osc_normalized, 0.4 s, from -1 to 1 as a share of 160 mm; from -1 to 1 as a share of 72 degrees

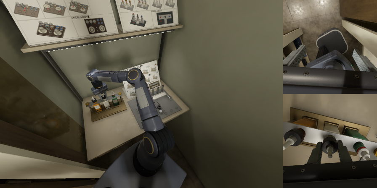R 621 -198 161, 0 0 -100, -5 -100 0, 34. L 169 385 390, 0 0 -100, 82 -57 0, 110. Base. Head -45 48. Camera 26 -56 779, 47 -47 -75, -71 -70 0

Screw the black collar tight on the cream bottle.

[0.001, -0.002, -0.002, -0.002, 0.003, -0.700, 1.00, -0.001, 0.002, -0.001, 0.000, 0.000, 0.000, -1.00, 0.000, 0.000, 0.000, 0.000, 0.000]
